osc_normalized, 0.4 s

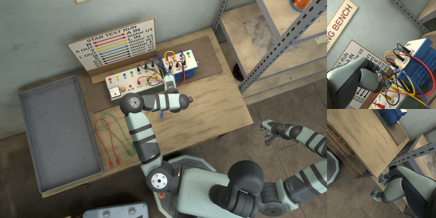R 382 -256 971, -29 -17 -94, 80 49 -34, 17, tips 12 19 104, 13 60 105, 6 36 62, -8 34 55. L 540 267 1034, 39 20 -90, -84 -34 -43, 11, tips 13 -23 105, 13 -56 105, 5 -37 63, -8 -34 55. Base. Camera 92 201 2268, 23 5 -97, 20 -98 0

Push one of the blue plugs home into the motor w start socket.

[0.000, -0.005, -0.001, 0.000, 0.000, 0.000, 0.59, 0.000, 0.000, 0.000, 0.000, 0.000, 0.000, 0.000, 0.000, 0.000, 0.000, 0.000, 0.000, -0.215, 0.040, -0.238, -0.297, -0.107, 0.337, 0.72, 0.000, 0.000, 0.000, 0.000, 0.000, 0.000, 0.000, 0.000, 0.000, 0.000, 0.000, 0.000, 0.000, 0.000, 0.000]
